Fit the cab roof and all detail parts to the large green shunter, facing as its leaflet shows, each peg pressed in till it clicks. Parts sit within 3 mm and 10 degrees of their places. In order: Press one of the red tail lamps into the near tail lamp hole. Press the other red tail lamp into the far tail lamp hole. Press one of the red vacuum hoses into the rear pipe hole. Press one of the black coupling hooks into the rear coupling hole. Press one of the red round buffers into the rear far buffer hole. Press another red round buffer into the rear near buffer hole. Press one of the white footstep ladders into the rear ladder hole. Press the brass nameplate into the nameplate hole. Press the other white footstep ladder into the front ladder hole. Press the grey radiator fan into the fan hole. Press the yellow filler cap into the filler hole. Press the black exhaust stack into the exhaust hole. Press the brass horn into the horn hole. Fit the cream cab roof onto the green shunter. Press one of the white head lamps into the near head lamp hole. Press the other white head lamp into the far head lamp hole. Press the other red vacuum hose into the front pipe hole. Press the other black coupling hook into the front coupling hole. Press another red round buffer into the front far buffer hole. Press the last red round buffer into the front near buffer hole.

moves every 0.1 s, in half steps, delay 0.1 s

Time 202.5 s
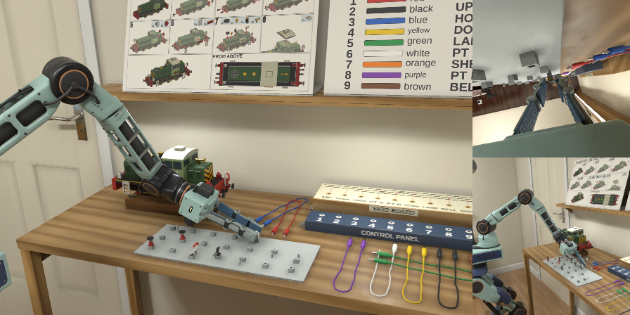C517 R501631520585539465538499592025e406533509

hold
hold
hold
hold
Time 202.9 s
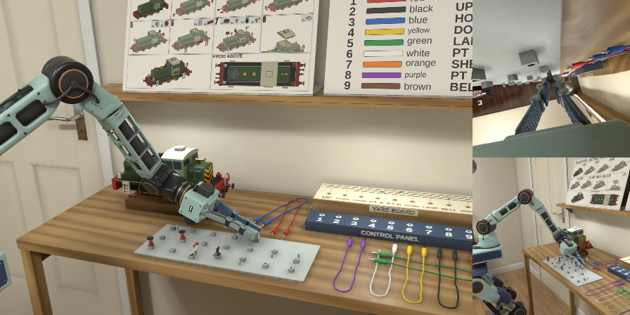C517 R501631520585540465538499592011e406532509

R500498500
R500494500
R500486500
R500478500
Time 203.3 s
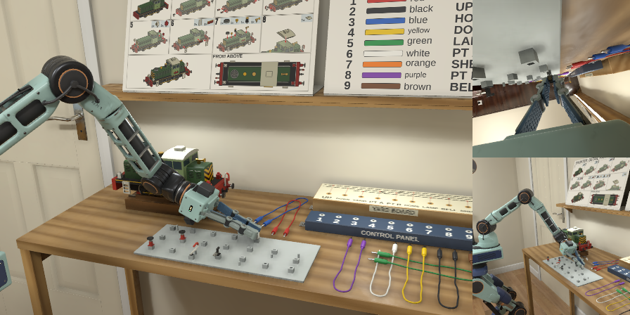C517 R501630520585540465538499592011e405532509

R500478500
hold
hold
hold
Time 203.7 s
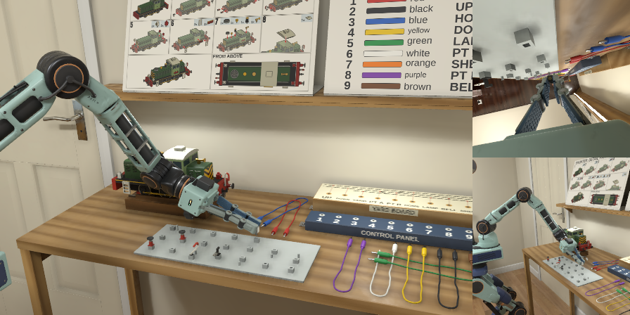C517 R501627520585540465538499592011e404529508

hold
R483482511499500499500
R461464526499498499500
R438454539
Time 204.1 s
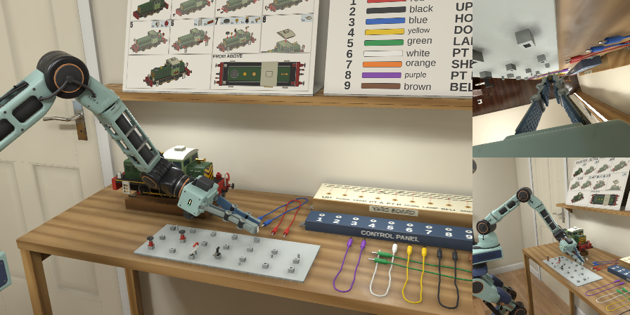C517 R499625521585539465538499593011e401526509

R426458544499500499500e462466509
R418460550e460472513
R415462552497500497500e457474518
R412464555e457478521
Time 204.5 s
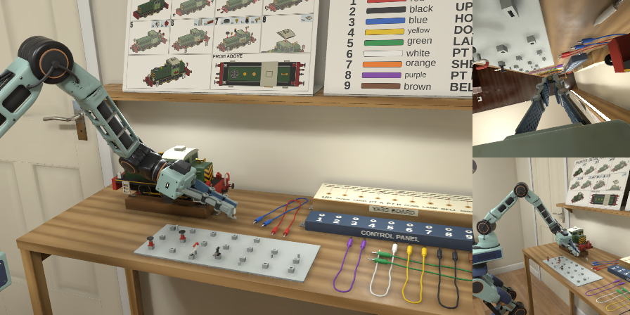C517 R483615531586538466537499593011e392519511

R412468555e460482521
R412468558499502499500e460484521
R413468557e461488523
R413468557497500497500e461490523
